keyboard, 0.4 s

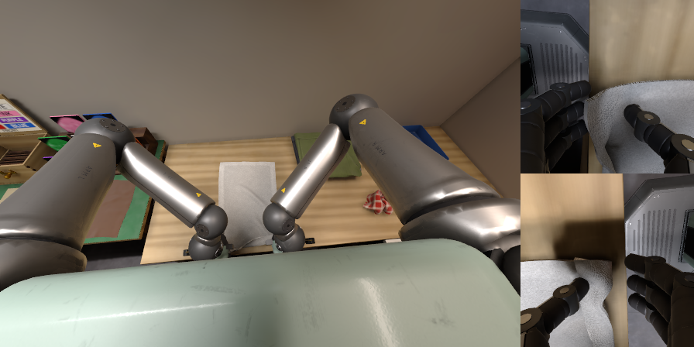R 75 692 120, 0 99 11, 9 11 -99, 38, tips 0 -28 145, 23 26 147, 0 28 147, -23 29 147. L -138 690 99, -1 99 11, -8 -11 99, 37, tips 0 26 145, 23 -25 147, 0 -29 147, -23 -26 146. Base. Head -5 58. Camera 1483, 0 85 53, 100 0 0

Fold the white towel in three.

R> d2 s3 k1 z11 thumb 0 3 0 index 0 2 0 middle 0 -1 0 L> a1 s4 k1 z11 thumb 0 -3 -1 index 0 -3 0 ring 0 -1 1
